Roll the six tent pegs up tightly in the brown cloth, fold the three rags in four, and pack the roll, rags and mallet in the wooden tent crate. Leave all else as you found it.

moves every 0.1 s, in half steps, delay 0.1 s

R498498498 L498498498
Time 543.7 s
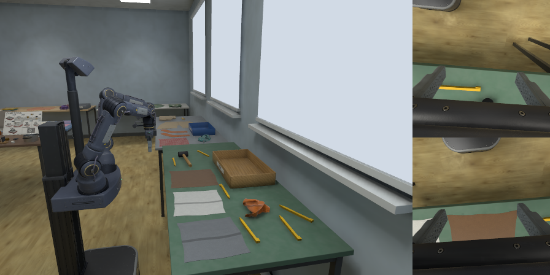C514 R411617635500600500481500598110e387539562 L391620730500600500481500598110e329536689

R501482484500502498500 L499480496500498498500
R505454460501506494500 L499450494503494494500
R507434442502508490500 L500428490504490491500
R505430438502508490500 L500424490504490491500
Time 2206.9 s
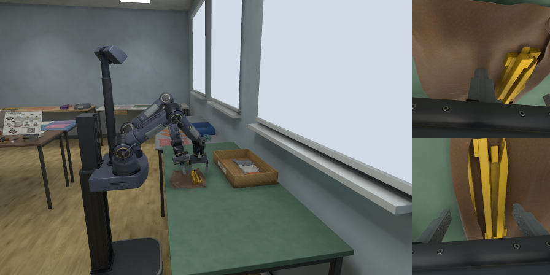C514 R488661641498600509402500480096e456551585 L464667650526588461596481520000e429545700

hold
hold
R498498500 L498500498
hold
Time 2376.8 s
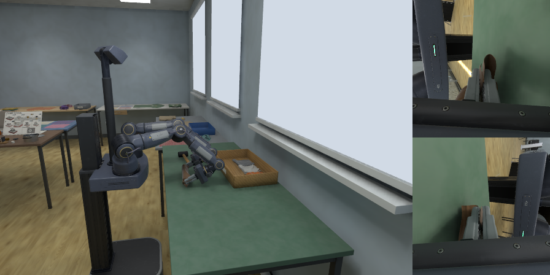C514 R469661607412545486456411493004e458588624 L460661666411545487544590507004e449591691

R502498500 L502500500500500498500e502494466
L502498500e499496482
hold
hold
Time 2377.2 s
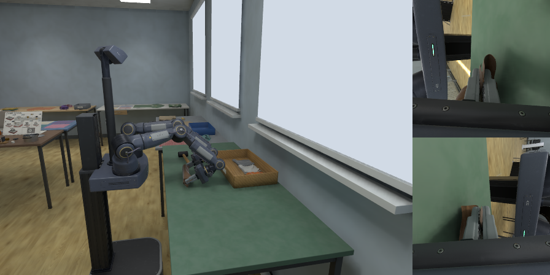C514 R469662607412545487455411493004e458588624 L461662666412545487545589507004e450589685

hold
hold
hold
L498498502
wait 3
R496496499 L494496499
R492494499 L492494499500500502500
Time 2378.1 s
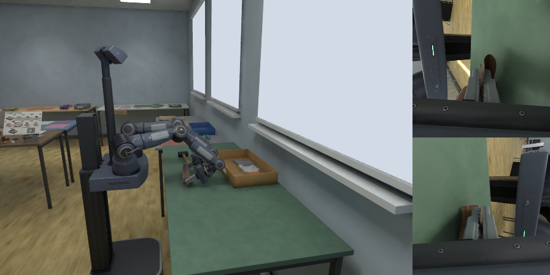C514 R469662607412545487455411493004e458588624 L461662667412545487545589507004e450589685

R490490498500500502500 L490490498
R491490496 L488490498500500502500
R491490496500500502500 L488490498498500502500
R490490498 L488490498
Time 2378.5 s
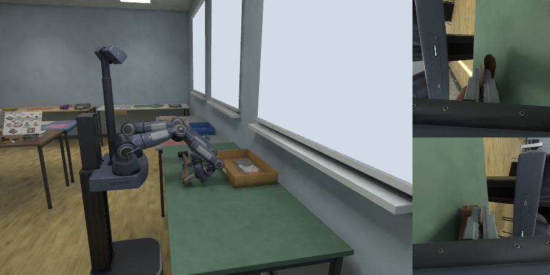C514 R468660607412545487456411493004e458587625 L460660666411544487544590507004e450587686

R490488498500500502500 L490490498500500502500
R490488498 L488488498
R488490498499500504500 L488490498499500504500
R486492497 L488490498
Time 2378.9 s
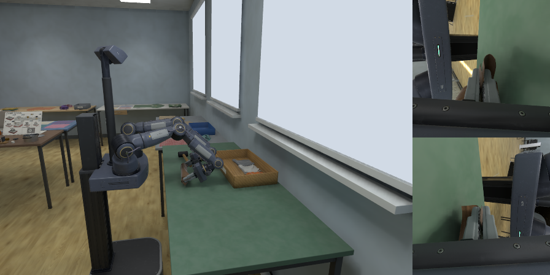C514 R466658606411544487457410494004e457585625 L458659666411543487543590506004e449584686

R487494496499500504500 L488492498499500504500
R487496496499500506500 L486494497499500504500e502500490
R486496497499500506500 L484496497499500506500e501504492
R486496497499500506500 L486496497499500506500
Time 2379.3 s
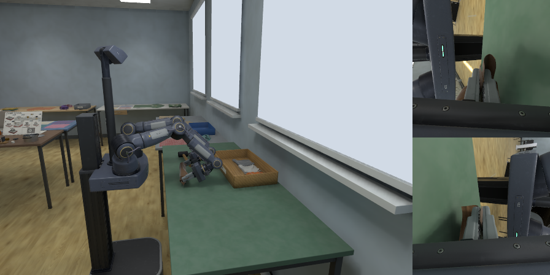C514 R464657606410541486460409494004e456584626 L455657665410541486540591505004e449583686

R486496497499500506500e503498492 L486496497499500506500
R486498497499500506500e506500491 L486496497499500506500
R487496496499500506500e503498492 L484498497499500506500
R486496497499500506500e501500496 L484498497499500506500
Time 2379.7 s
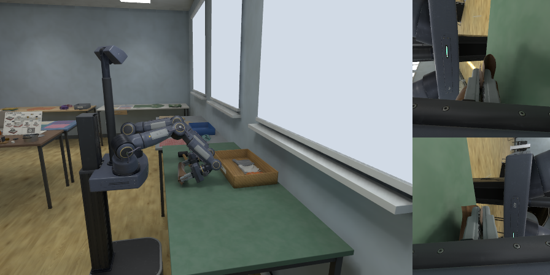C514 R462657605408537486463407495004e457584625 L453657665408537486536593505004e449583686

R486496497499500506500e506500491 L486496497499500506500
R486496497 L486496497499500506500
R487496496501500504500 L486496497499500506500
R486496497501500506500 L486498497501500506500
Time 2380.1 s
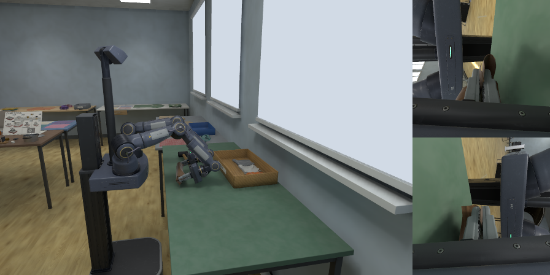C514 R459656605407533486467406496004e457583625 L450656664407533486532595504004e449583686

R486498497499500506500e505504493 L486496497
R486498497499500506500e504498491 L486496497499500504500
R487498496499500506500 L486498497497500506500
R486498497499500506500 L484500497499500506500
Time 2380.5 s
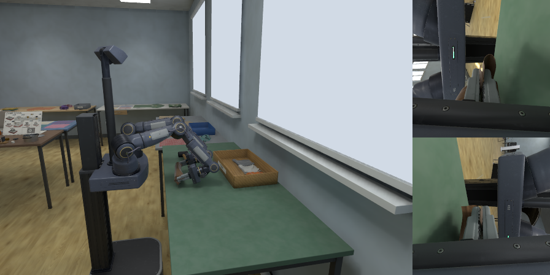C514 R456656604406530486471404496004e457583624 L448656664406530486529596504004e449583686

R486498497499500506500 L486498497499500506500
R486498497499500504500 L486498497499500504500
R486500497499500504500 L486500497499500506500
R486500497499500504500 L486498497499500506500
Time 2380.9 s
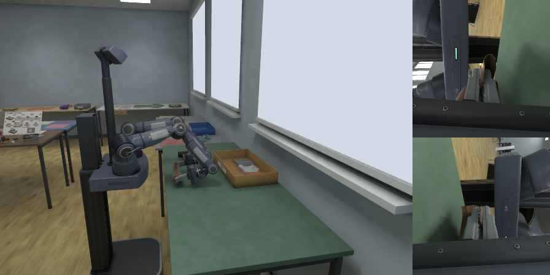C514 R454656604404526486474403497004e457584624 L445656663404525486525597503004e449584687

R487500496499500506500e505506493 L486498497499500506500
R487498496499500506500e506502491 L486498497499500504500
R486498497501500506500 L486500497499500504500
R486498497 L486500497499500506500
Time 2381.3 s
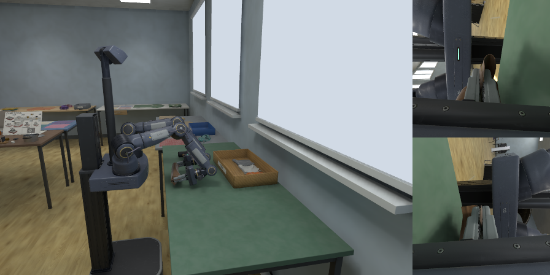C514 R451656603404522486478402497004e458584623 L443656663403522485521598503004e449585687

R486500497499500504500 L486500497499500506500
R488498498499500506500 L486498497499500504500
R488500498499500506500 L488500498499500504500
R491504496 L492504499
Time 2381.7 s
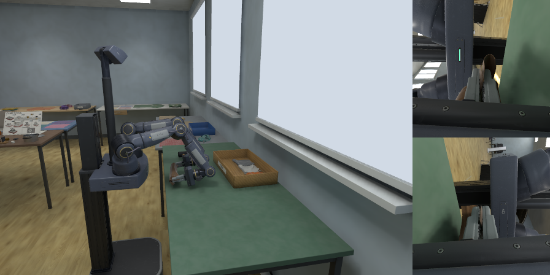C514 R449656603403519486482402497004e458584624 L440657662403518485518598502004e449585687

R494508497 L494508499
R498508500 L496506499
hold
hold
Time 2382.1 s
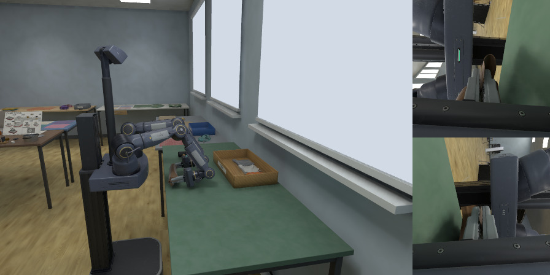C514 R448658603403517486483402498004e458586624 L439658662403517485517599502004e450587687

hold
hold
R500500500 L502502500
R502502500 L504504501
R502504500 L504504501500502500500e501516504
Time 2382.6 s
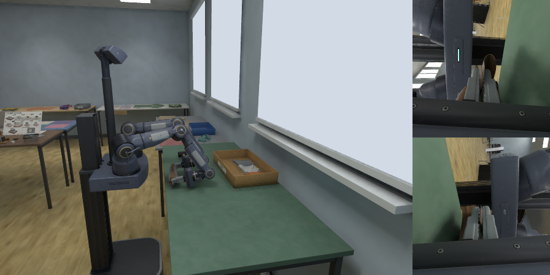C514 R448658603403518486483402498004e458586624 L439658662403517485517599502004e450587687

R502504500500500498500 L502504500502502498500e499514514
R504504501 L502502500e499512514
R506502501501500496500 L504502501500500498500
R506500501 L506502501501500496500
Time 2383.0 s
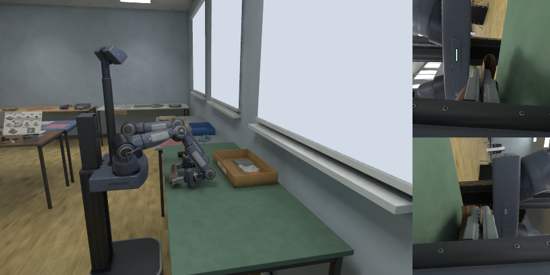C514 R449659603403518486482402498004e458587623 L441659662403518486518598503004e450589689

R504500501501500496500 L506502501501500496500
R504500501 L506500501501500496500
R506500501501500496500 L504500501
R506502501 L504500501501500496500
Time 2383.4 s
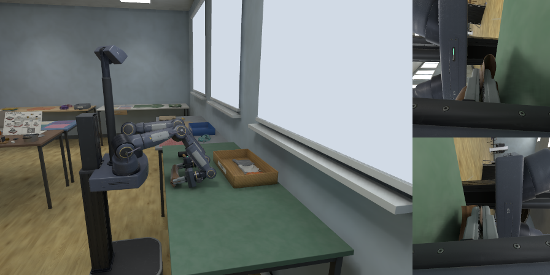C514 R451660603403521486479402497004e459587623 L442660662403521486520598503004e450589689

R506502501501500496500 L506500501
R504500501 L506500501499500496500
R506500501501500496500 L506502501499500496500
R506500501 L506502503501500496500
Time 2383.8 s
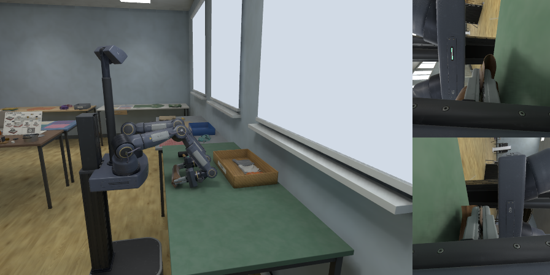C514 R452660603404523486477403497004e459587623 L444660663404523486523597503004e450589689

R506500501501500496500 L504500501501500496500
R504502501 L504500501
R504500501501500496500 L504500501500500498500
L502500500500500498500
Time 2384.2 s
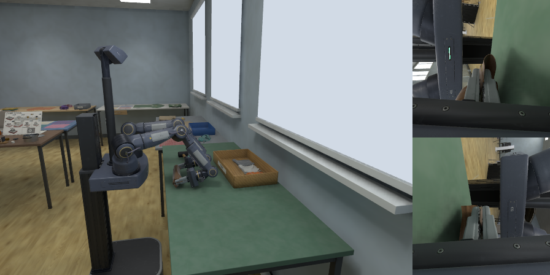C514 R454661604404526486474403497004e459587623 L445661663404526486525597504004e450589689

hold
L498498500
hold
hold
hold
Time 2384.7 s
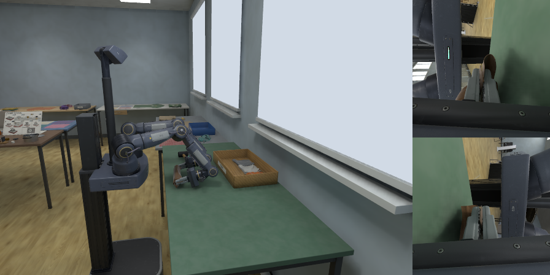C514 R454661604405527486473404496004e459587622 L446661663405527486526596504004e450589688

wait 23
R502500500 L502500500
R504502501502500498500 L504500501500500498500
R506502501 L504500503501500496500
R506500501501500496500 L504500503
R506500501 L506502501500500498500
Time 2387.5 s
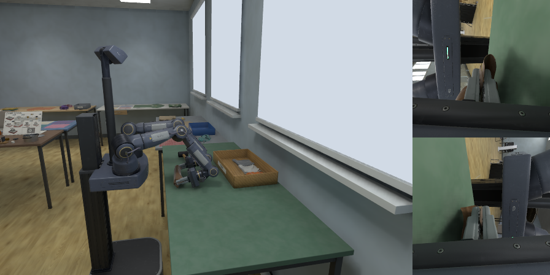C514 R456661604405528486473404496004e459587622 L447661663405528486528596504004e450589688

R504500501500500498500 L506502501500500498500
R504502501500500498500 L506500501501500496500
R506502501501500496500 L504500503
R506502501 L504500503500500498500
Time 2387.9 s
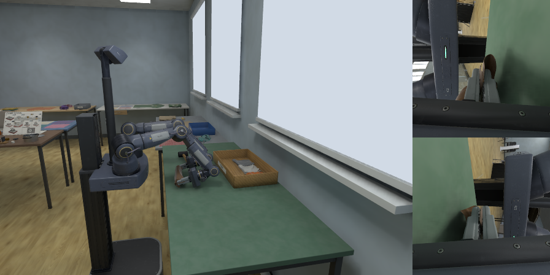C514 R457662604406530486471404496004e459587622 L449662664406530486529595504004e450590688

R506500501500500498500 L504502503500500498500
R504500501500500498500 L506502501501500496500
R504500501501500496500 L506500501
R506502501 L506500501501500496500
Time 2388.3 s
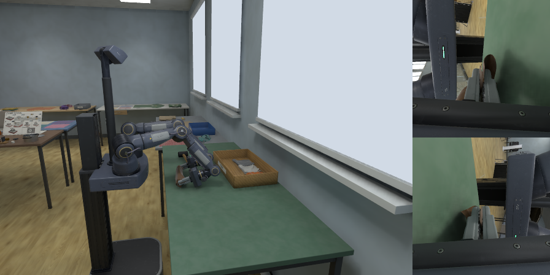C514 R459662605406531486469405495004e459587621 L450663664406532486531595505004e450590688

R506500501500500498500 L504500501
R502500500 L502500500
hold
hold
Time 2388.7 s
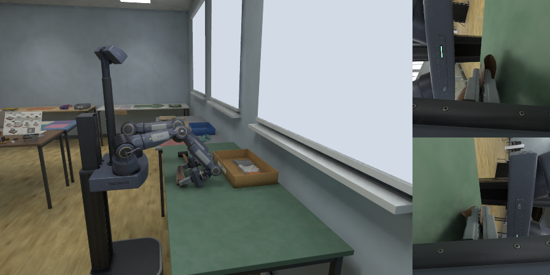C514 R460663605407533486467406495004e460588621 L451663664407533486533594505004e450590688

hold
R500500500500500498500 L500498502498500498500
R502502500501500496500 L502500502499500496500
R504502501501500494500 L504502501501500496500
R506502501501500494500 L506504501501500496500
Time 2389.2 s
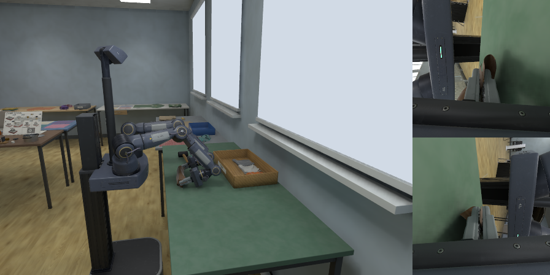C514 R460663605407534486466406495004e460588621 L452663665407535486534594505004e450590688

R506502501501500494500 L506502501501500494500
R506504501501500494500 L506502503501500494500
R506504501501500494500 L504502501501500494500
R506504501501500494500 L504504501
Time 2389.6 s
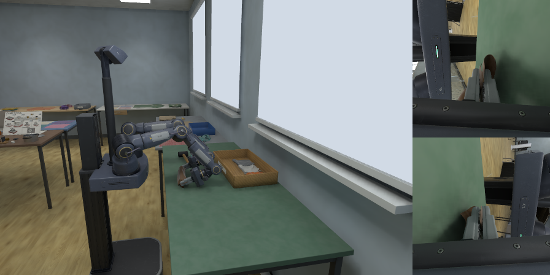C514 R462664605408538487462407494004e460587621 L453664665408538487538592505004e450590688

R506502501501500494500 L506502501501500494500
R504502501 L506502503501500494500
R504504501501500494500 L506502501499500494500
R504504501501500494500 L504504501499500494500
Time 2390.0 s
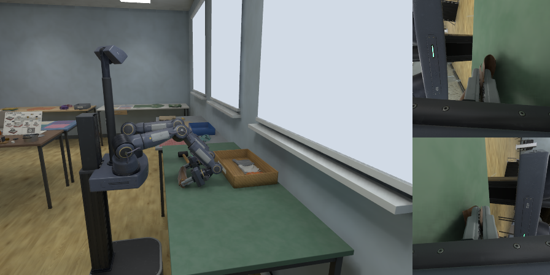C514 R464665606410541487459409494004e460587621 L455665665410541487541591506004e450589688

R506504501499500494500 L504504503501500494500
R506504501499500494500 L506504503501500494500
R504504501
hold
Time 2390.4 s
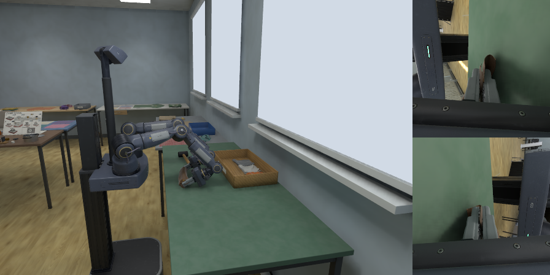C514 R465666606412545487456411494004e459586621 L456666666412545487545589506004e450589688

hold
hold
hold
R496494499500500498510 L496494499500500500510
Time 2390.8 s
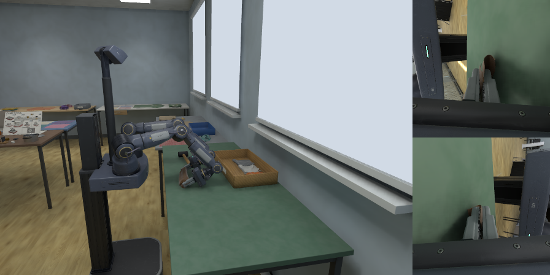C514 R465666606412545487455411494004e460586621 L457666666412545487545589506004e450589688

R494490499500500498516 L494490499500500500516
R492490499 L494488499
R494490499500500500522e503494494 L494490499500500500517
R494490499 L494492497
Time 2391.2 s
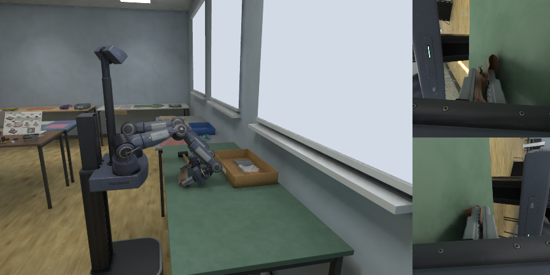C514 R465665606412546487455411493007e459585622 L456665666412545487545589506020e449587688

R494492499 L494492497
R496494499
hold
R498498500
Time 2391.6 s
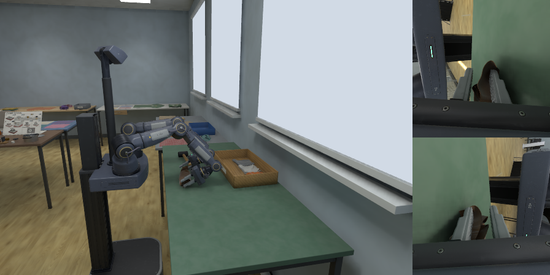C514 R464664606412546487455411494026e459583621 L455663665412545487545589506026e449586689

hold
hold
R502496500500500498500 L502496502501500496500
R506494501501500496503 L506494501501500494503
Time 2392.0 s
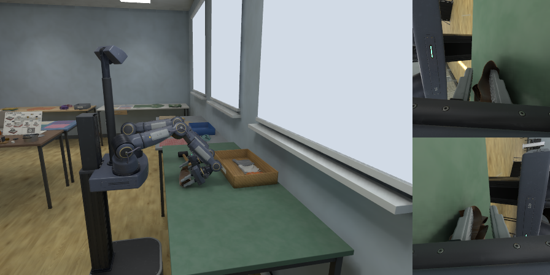C514 R464663606412546487455411493026e459583621 L456663665412545487545589506026e449586689

R508492501501500494500 L508492501501500494500
R510492502501500494504 L506494501501500494504
R510492502501500494500 L508492501501500494500
R508494501501500494500 L508492501501500494500
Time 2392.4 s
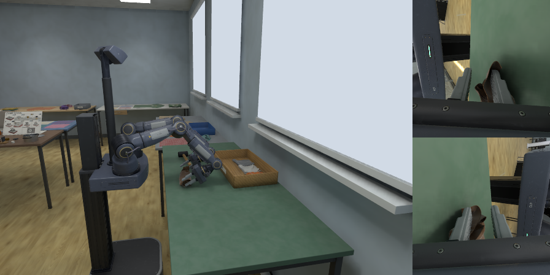C514 R466662606414549487451413493030e459581621 L457662666414549487549587507030e449584689

R508494501 L508492501
R508494501501500496500 L508492501501500496500
R508494501501500494500 L508494501501500494500
R506492503501500494503 L506494501501500494503
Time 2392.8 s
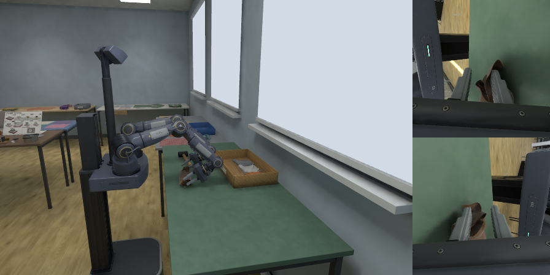C514 R469661607416552487448415492030e458580621 L460661666416552487552585508030e449582689

R504494501 L502496500501500496500
hold
hold
L498498500
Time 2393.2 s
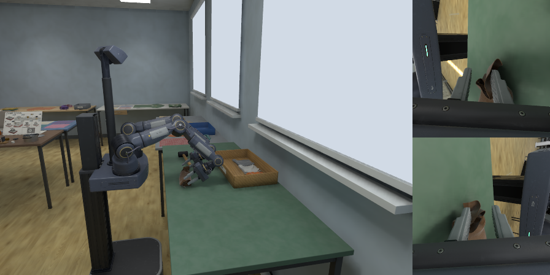C514 R470660607417554488447416492033e458579621 L461660666417554488554584508032e448581689

hold
hold
R500492502502500490500 L500492500502500490500
R502486502504500480500 L504486501504500480500
R502480502505500474500 L504480501505500474500
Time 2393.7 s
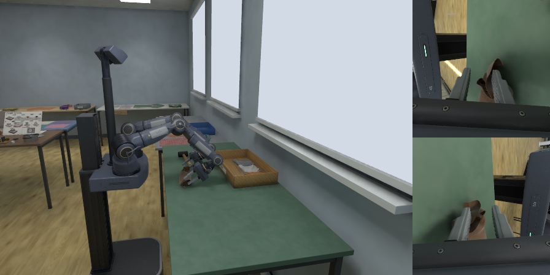C514 R470660607419558488443418491033e457577621 L461659666420558488558581509033e448579689

R504482501505500474500 L504482503504500476500
R506482501503500474500e470456517 L506482501502500476500
R504484501502500476505e467464522 L504484501502500476505
R500482500504500476500e466462520 L500484500505500474500
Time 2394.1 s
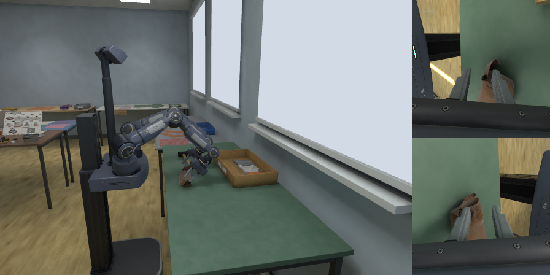C514 R471656607431572490429431489033e452566624 L463656667431572490571570510033e444567690

R496484497504500476512 L496484499505500474512
R492488499502500476500 L492486499504500476500
R490488498502500476516 L490488498504500476520
R490488498503500474500 L490490498504500476500
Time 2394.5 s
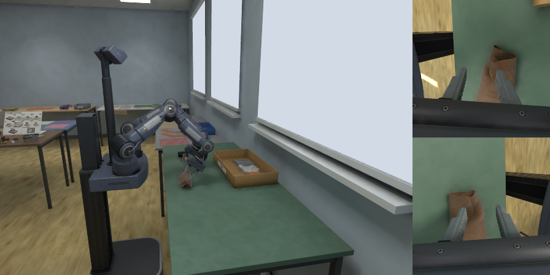C514 R470653607445583492418444488051e444557627 L462653667445583492582555513051e438555691

R490488498504500476508 L491488496502500476508
R490488498504500476500 L490488498502500476500
R492488497502500476508 L492488499504500476507
R490488498503500474500 L492488497504500476500
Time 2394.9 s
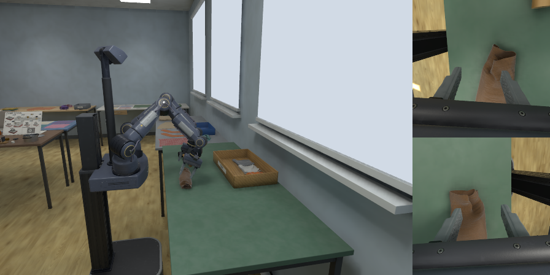C514 R469651607461592495409461487067e436547628 L460651666461592494591539513067e431544692

R491488496504500476500 L490488498504500476500
R492490497504500476500 L490490498503500474500
R492494499502500476500 L492494499503500474500
R492498499502500476500 L492498499504500476500
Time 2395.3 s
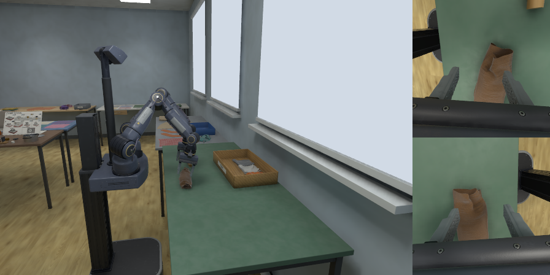C514 R467649606478598497404478486068e427539627 L459649666479598497597522514068e423536692

R492498499504500476500 L492498499504500476503
R492498497505500474500 L494498497504500476500
R492498497502500476500 L494498497504500478500
R496500499501500486500 L494498497503500486500
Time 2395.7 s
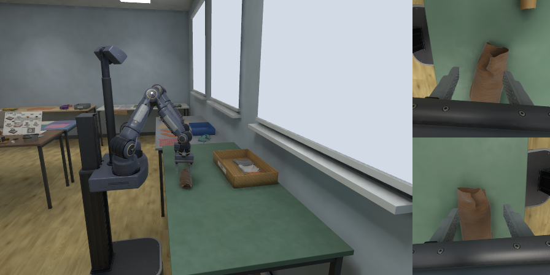C514 R466649606496600500401496486068e420533625 L458649666496600500599504515068e417530690

hold
hold
R498498500
hold
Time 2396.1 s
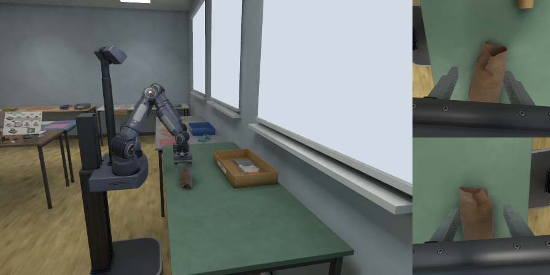C514 R466649606500600500401500486068e417531625 L457649665500600500599500515071e415528689

hold
hold
R504512501500500500505 L506512501500502500503
R510524502500500500509 L512524502500502500507
